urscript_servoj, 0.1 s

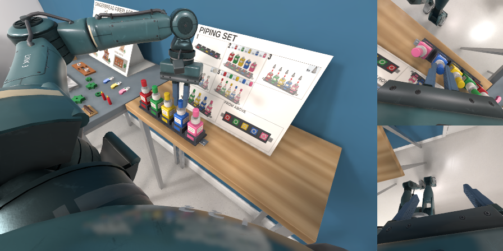R joints 119 80 -82 127 -62 115 -127, 287 -326 242, 0 0 -100, 0 -100 0, 110. L joints 106 73 -101 109 105 -98 -118, 378 343 117, -16 -7 -98, -42 91 0, 18. Torso joints 361. Base. Camera 89 53 430, 52 47 -72, 67 -75 0
servoj([2.0823, 1.3951, -1.4378, 2.2120, -1.0874, 2.0068, -2.2103]) # right
rq_move(0) # right
servoj([1.8555, 1.2705, -1.7583, 1.9045, 1.8340, -1.7076, -2.0597]) # left
rq_move(214) # left
set_torso([0.361])
set_base([0.000, 0.000, 0.0000])

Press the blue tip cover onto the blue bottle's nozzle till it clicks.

servoj([2.0822, 1.3933, -1.4380, 2.2118, -1.0879, 2.0065, -2.2092]) # right
servoj([1.8519, 1.2698, -1.7623, 1.9026, 1.8298, -1.7062, -2.0606]) # left
rq_move(255) # left
set_base([0.000, 0.000, 0.0003])
